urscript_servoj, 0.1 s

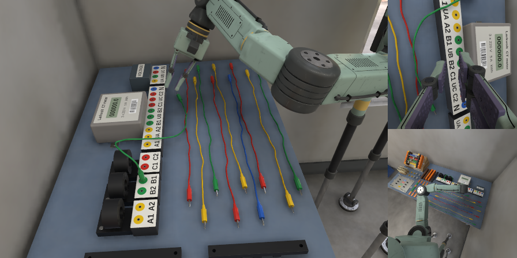R joints -11 105 81 103 -73 -100 25, 711 -318 150, 54 5 -84, 77 -44 47, 18. Torso joints 618. Base. Camera 924 365 617, -27 -69 -68, -91 41 -6
servoj([-0.1868, 1.8244, 1.4100, 1.8055, -1.2789, -1.7382, 0.4325])
rq_move(217)
set_torso([0.618])
set_base([0.000, 0.000, 0.0000])

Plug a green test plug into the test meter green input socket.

servoj([-0.0516, 1.7859, 1.3780, 1.6195, -1.4168, -1.7688, 0.3503])
